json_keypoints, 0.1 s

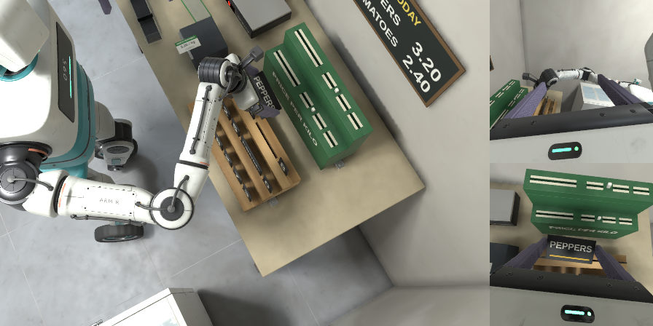R 592 -11 199, 47 16 -87, 30 -96 -1, 119. L 336 80 516, 30 -93 -19, -87 -36 35, 128. Base. Camera 460 -500 1312, 5 26 -96, 99 -13 2
{"right": {"points": [535.2, -30.3, 302.8, 571.2, 54.8, 199.5, 612.2, -77.8, 197.7]}, "left": {"points": [299.3, 191.5, 539.5, 271.6, 53.3, 541.9, 400.0, 105.8, 490.4]}, "base": [0.0, 0.0, 0.000]}

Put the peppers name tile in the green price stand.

{"right": {"points": [520.1, -28.1, 313.6, 571.4, 57.4, 221.1, 610.5, -64.4, 218.7]}, "left": {"points": [299.3, 191.6, 539.5, 271.7, 53.3, 541.8, 400.1, 106.1, 490.4]}}
